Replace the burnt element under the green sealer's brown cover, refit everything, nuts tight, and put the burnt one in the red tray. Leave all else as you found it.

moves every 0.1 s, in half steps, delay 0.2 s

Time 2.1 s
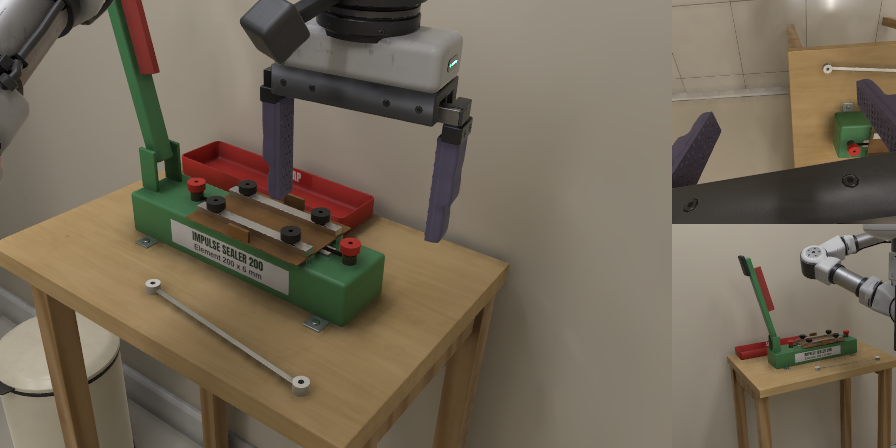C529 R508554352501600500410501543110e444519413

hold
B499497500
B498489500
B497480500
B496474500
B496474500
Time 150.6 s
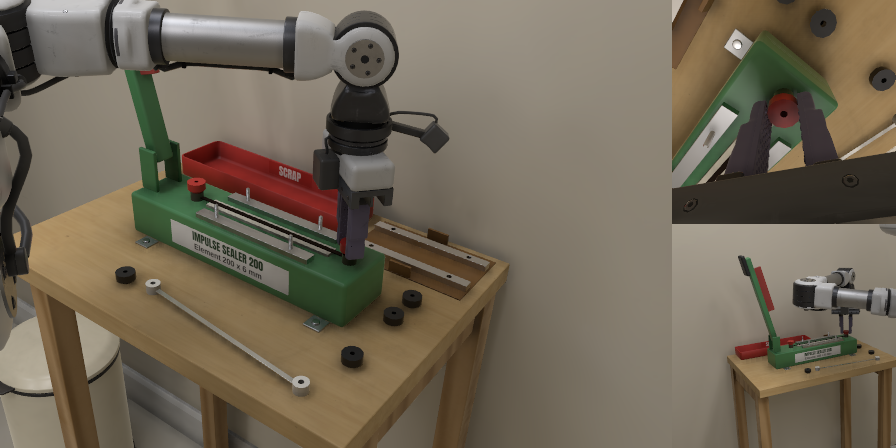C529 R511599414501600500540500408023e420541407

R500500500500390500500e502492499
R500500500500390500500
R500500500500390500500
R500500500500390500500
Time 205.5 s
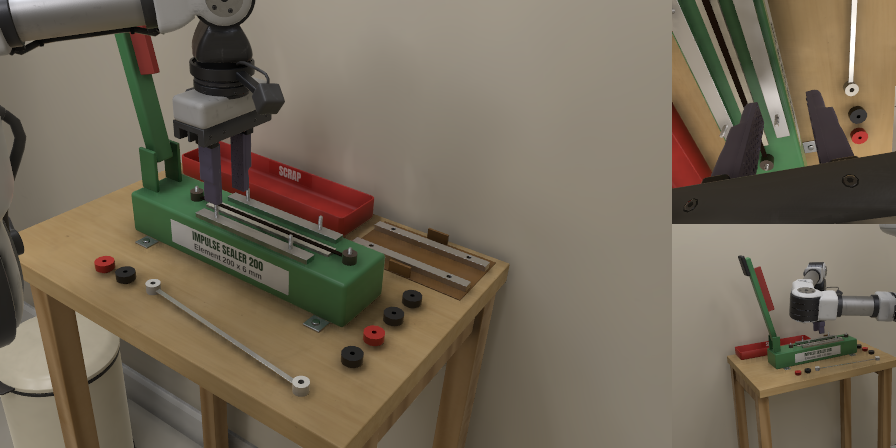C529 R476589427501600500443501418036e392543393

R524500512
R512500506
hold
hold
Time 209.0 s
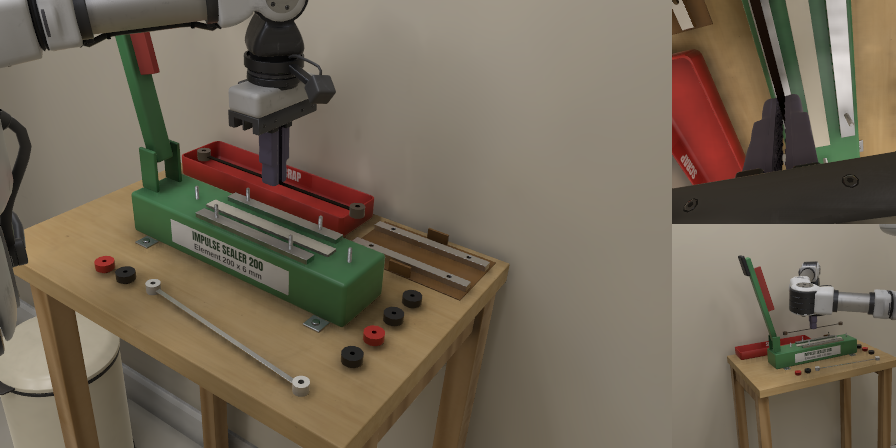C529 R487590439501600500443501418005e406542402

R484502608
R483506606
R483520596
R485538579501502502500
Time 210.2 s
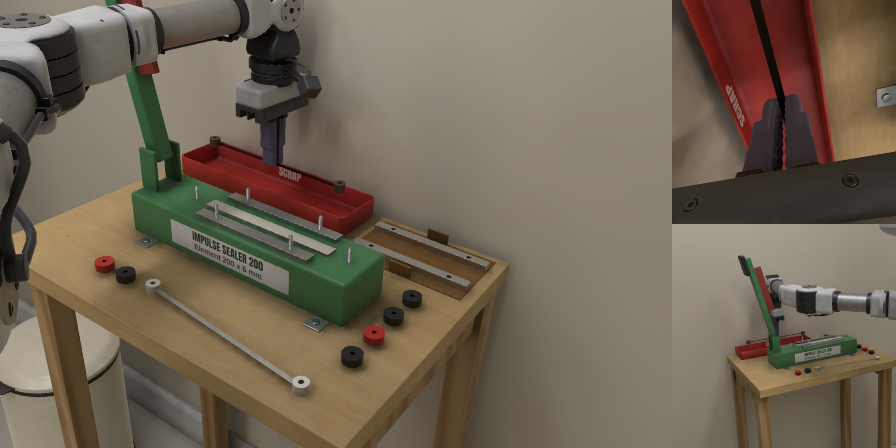C529 R483604483501600500442501419005e428548410

R500502500
R500514500
R500526500
R500536500
R500542500
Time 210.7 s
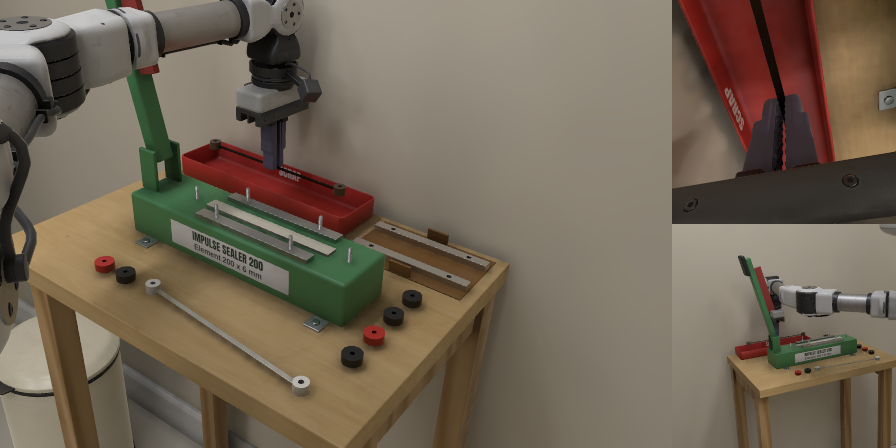C529 R483606483501600500442501419005e428549410

R500540500
R500530500
R500520500
R500514500
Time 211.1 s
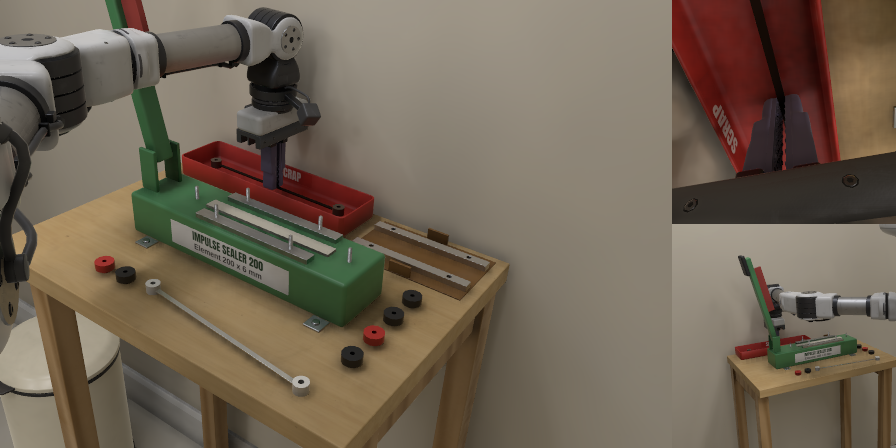C529 R483613483501600500442501419005e428553410

R500508500
hold
hold
R500500500500500500515
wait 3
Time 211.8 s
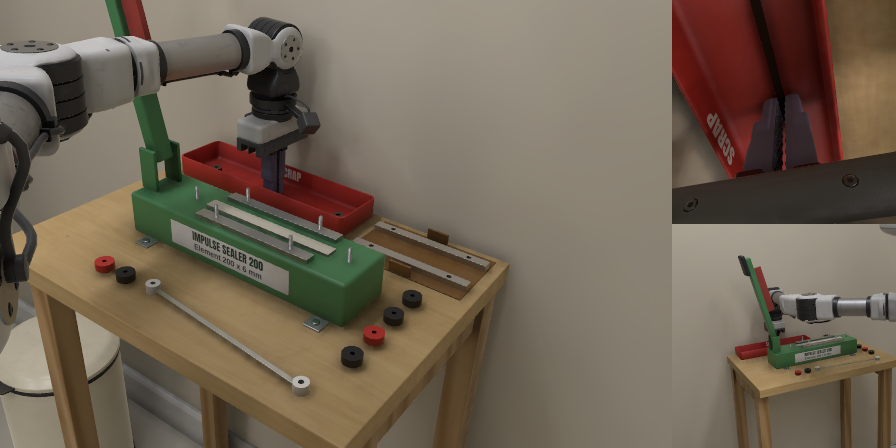C529 R483617483501600500442501419005e429555410

hold
hold
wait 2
R500484500
R500462500500500500522
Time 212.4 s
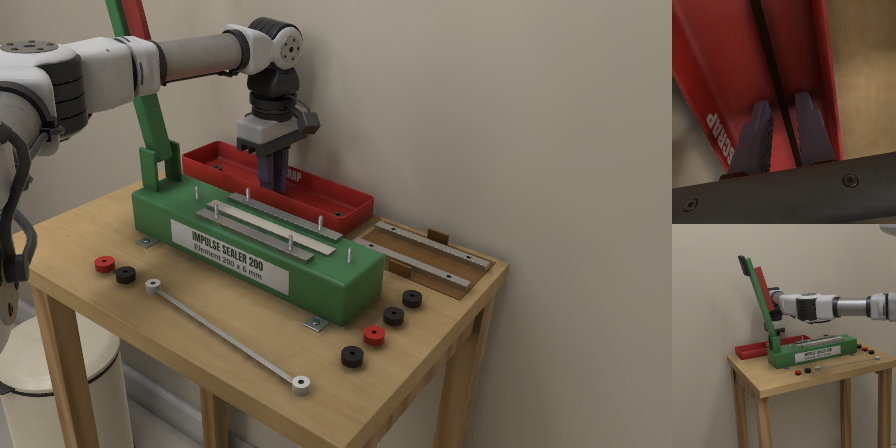C529 R483617483501600500442501419020e428555410

R500434500
R500416497500502500500
R504410482
R511416462500502500500e473468491
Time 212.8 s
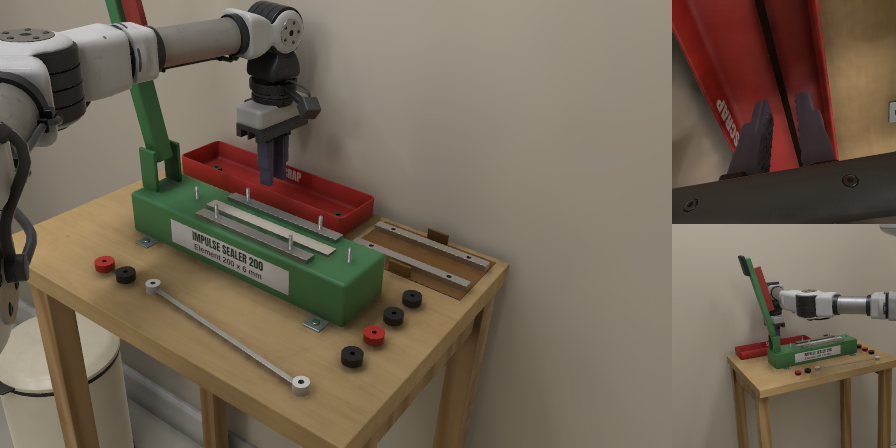C529 R483609483501600500442501419025e428550410

R515446433500502500500e455482487
R519478410500502500500
R514494399
R506498395499502498500
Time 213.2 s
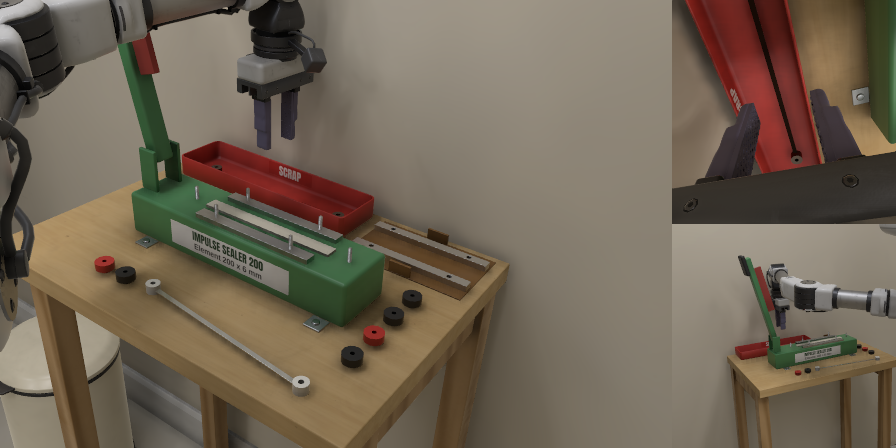C529 R485592474501600501440501420042e422543408

R496500395497504500500
R487502394
R483500395499502498500
R481500396499502498500
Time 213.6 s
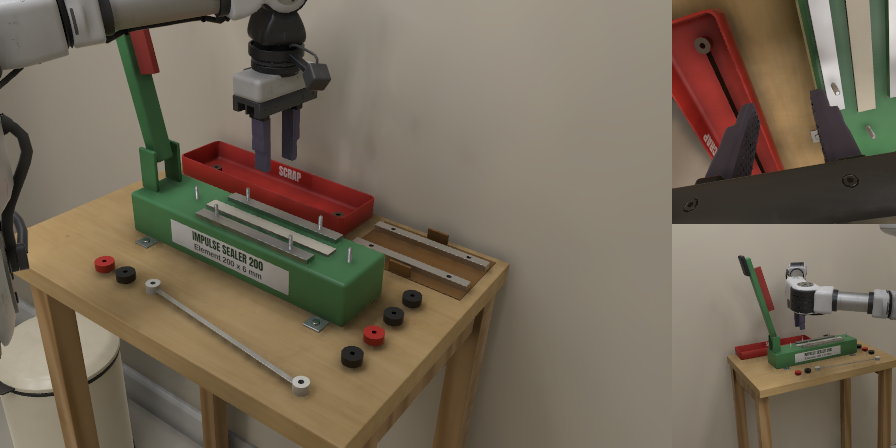C529 R486591452501600501439501421042e409543403

R480502395498502501500
R480502395498502501500
R481500396497502500500e457504470
R483500398497502500500e461506472
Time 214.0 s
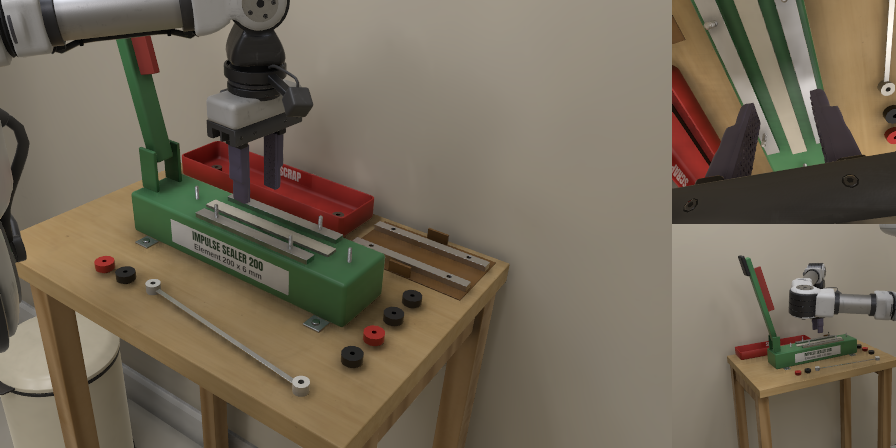C529 R482591432501600501437502422042e396542397

R483506402e465506474
R483512412500502500500e472508476
R488526434
R494536459497502500500
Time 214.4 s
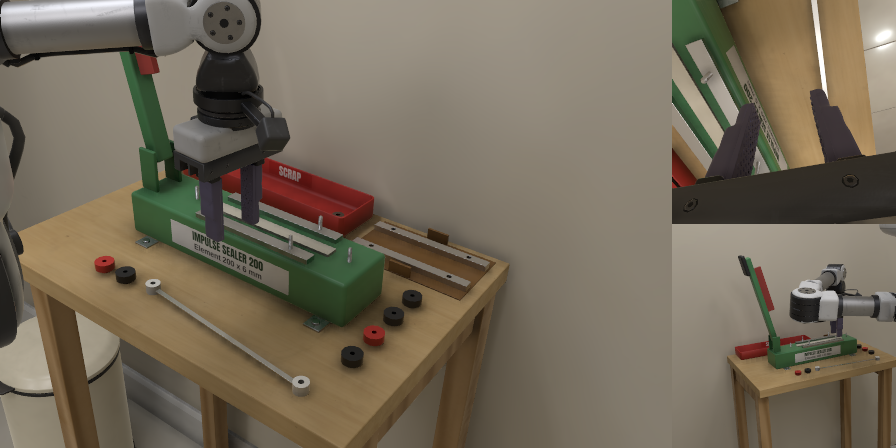C529 R478591409501600501436501423042e388543390

R498536481
R499526496
R500514500
hold
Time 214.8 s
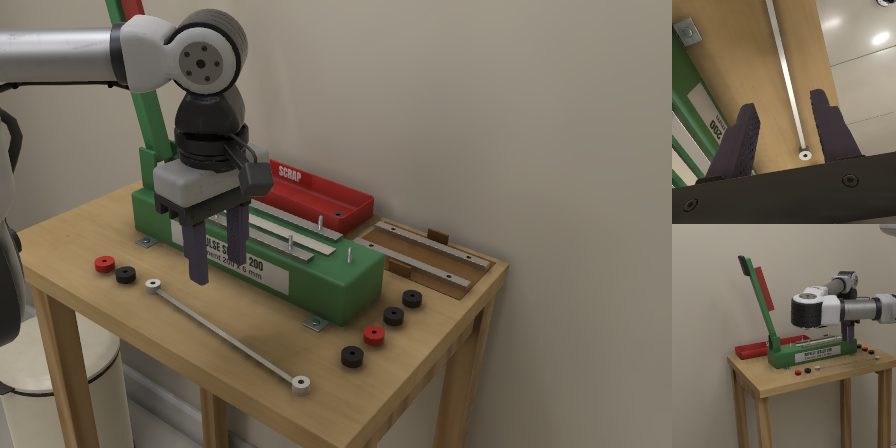C529 R475598397501600501435501424042e385546388

hold
hold
R500514500500500500478
R500532500
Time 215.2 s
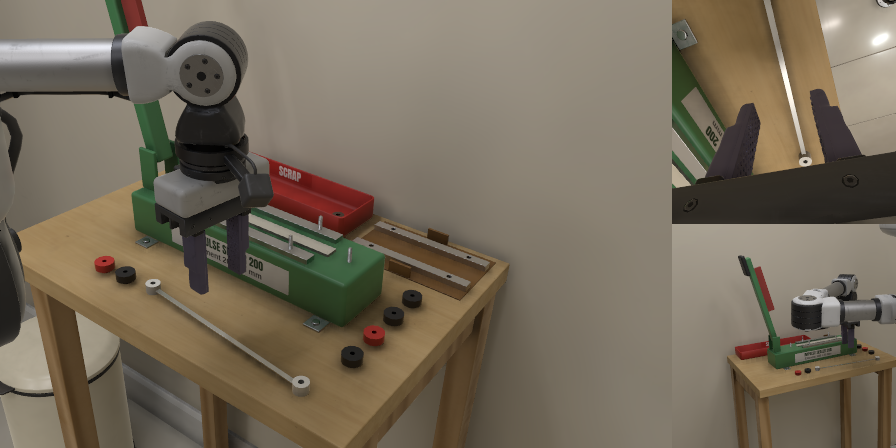C529 R475600397501600500435501424042e385547388

R500546500
R499552498
R499550498
R500544500
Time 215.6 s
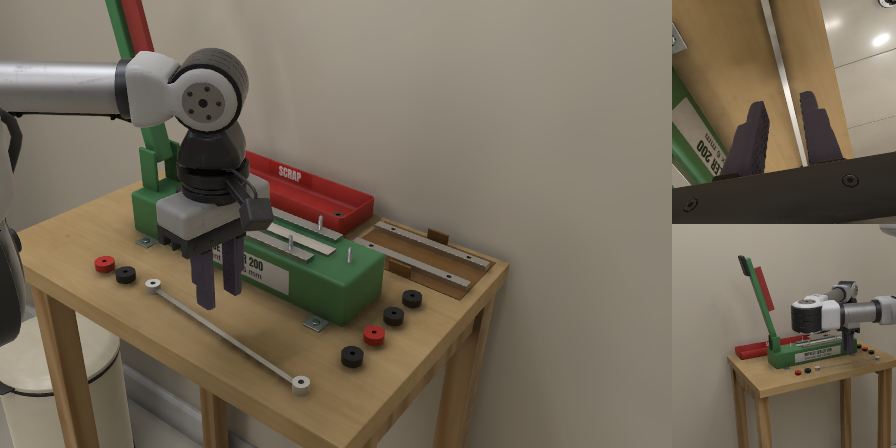C529 R475606397501600500435501424027e384550388

R500536500
R499530498502502499500
R500520500
R500512500
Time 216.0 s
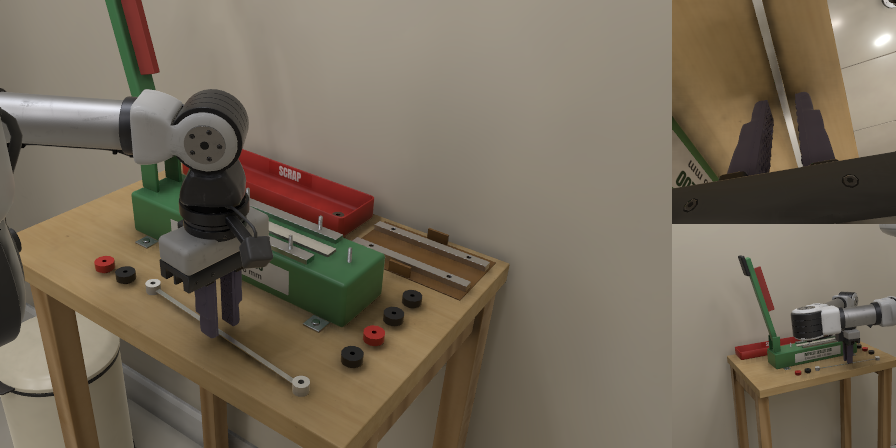C529 R475616396501600500435501424020e384555388

R500506500
R500502500
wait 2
R500498500
R500494500500500500480
R498494501
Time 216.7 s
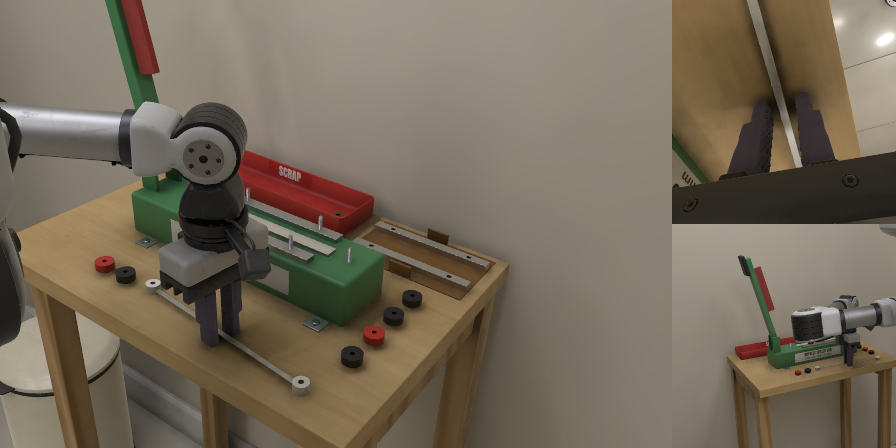C529 R475619396501600501435501424020e384556387

hold
hold
hold
hold
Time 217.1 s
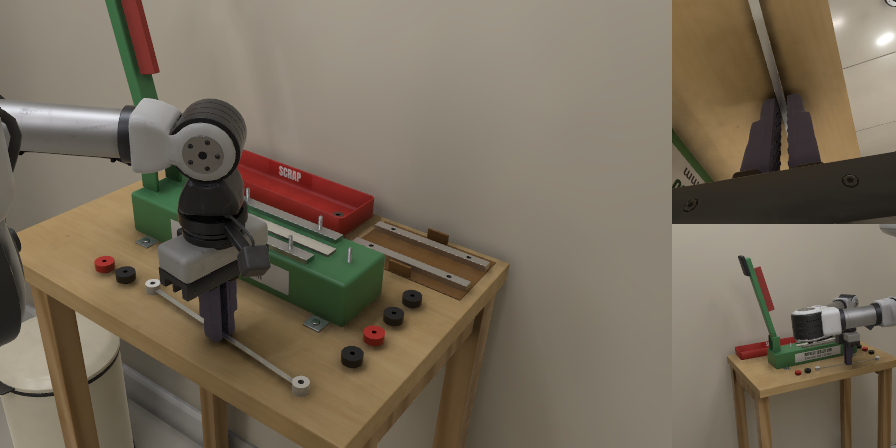C529 R475618396501600501434501424006e384556387

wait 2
R502484499
R500464500e500490500
R500440500
R501420502
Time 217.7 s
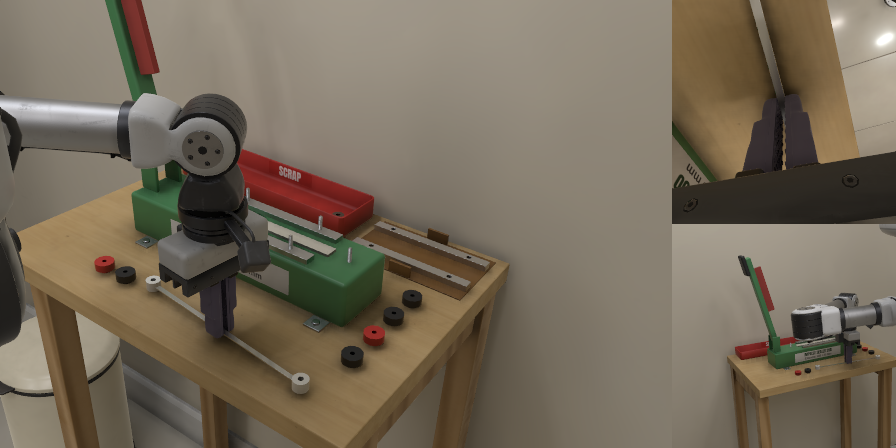C529 R475617396501600501435501424005e384555387

R502406506500498500500
R505408516500494500500
R514432548498492501500
R519462578498492501500
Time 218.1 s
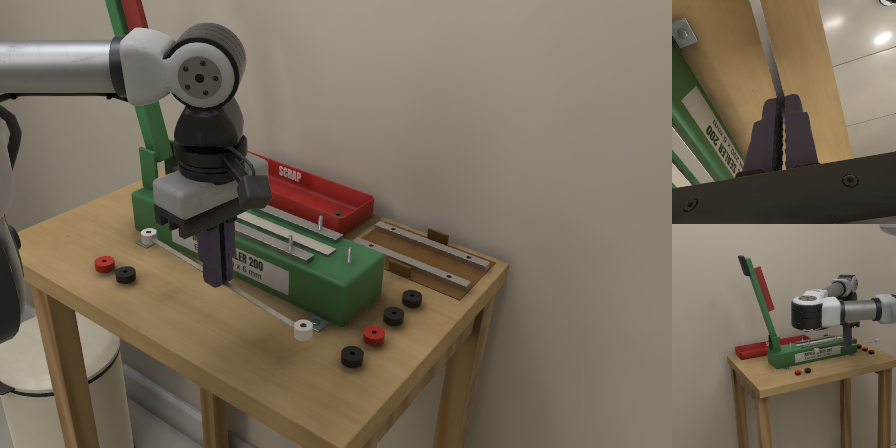C529 R475598397501600501435502424005e384547387

R524486595500492500500
R527498598502492499500
R525502592503492500500
R523506583501494502500
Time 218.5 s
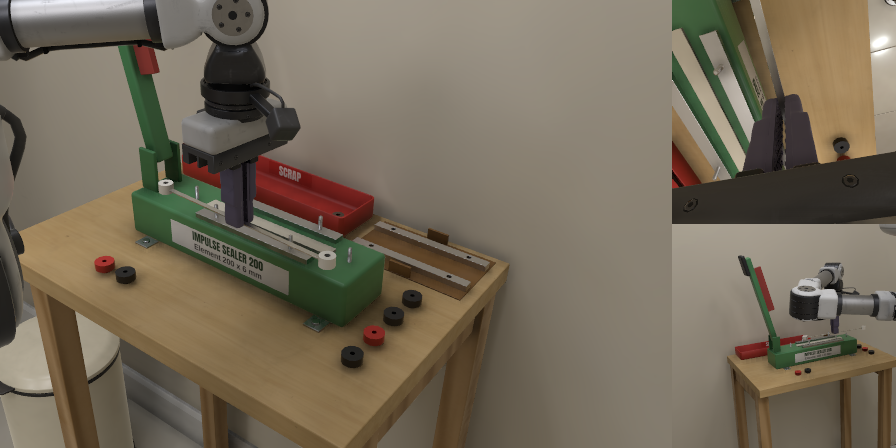C529 R480590414501600500440501420005e390542392

R517518565
R512528546
R505528524
R503522508502500499500e498520501
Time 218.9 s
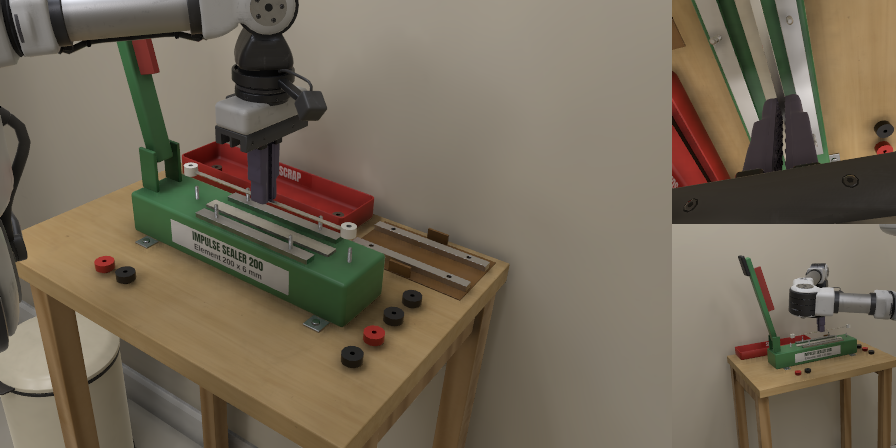C529 R485593430501600500443500418005e399542398

R501512502
hold
hold
R499500498
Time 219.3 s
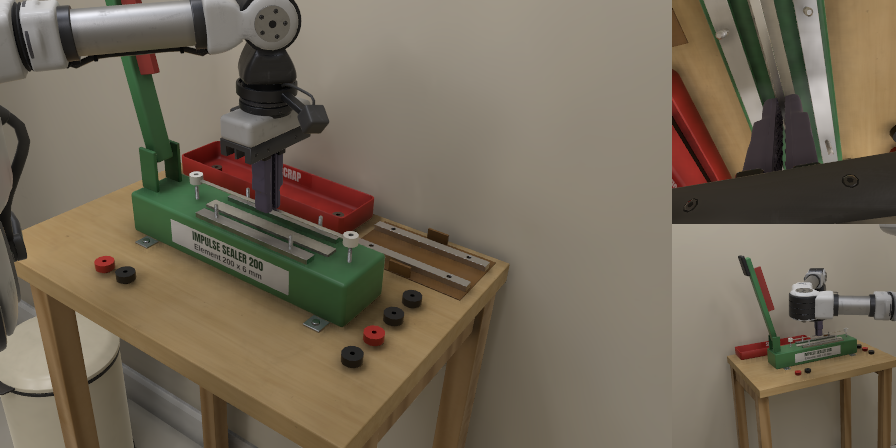C529 R486596432501600501443501418005e400545399

hold
R498502501
hold
R500506500
R500508500
